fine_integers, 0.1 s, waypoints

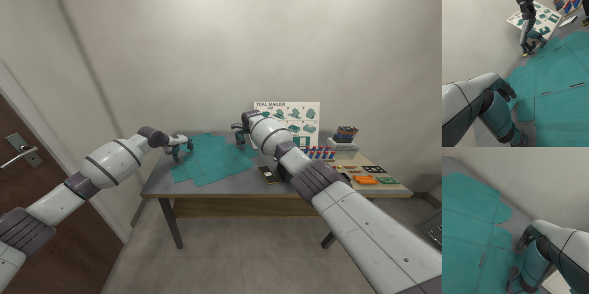R 1035 -125 14, -13 -2 -99, 98 14 -13, 28, tips 24 24 133, 25 92 135, 8 54 93. L 930 217 39, 26 -1 -97, -78 59 -21, 87, tips 21 -5 154, 30 -111 155, 6 -112 154. Base. Head 0 34. Camera 241 1 559, 82 0 -57, 0 -100 0
103522,-12450,1440,-20001,-23027,1482,2826,2381,2439,13334,2466,9183,13465,835,5426,9347,93029,21674,3853,-13143,25964,-1860,8684,2128,-450,15362,2979,-11128,15501,594,-11219,15444,0,0,0,-11,6008

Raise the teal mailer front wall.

103481,-12540,367,-20072,-23082,1381,2822,2387,2352,13372,2469,9171,13461,836,5427,9376,92830,21578,2738,-13115,25888,-1869,8656,2138,-431,15363,2982,-11114,15501,589,-11213,15446,67,12,6,-40,6013
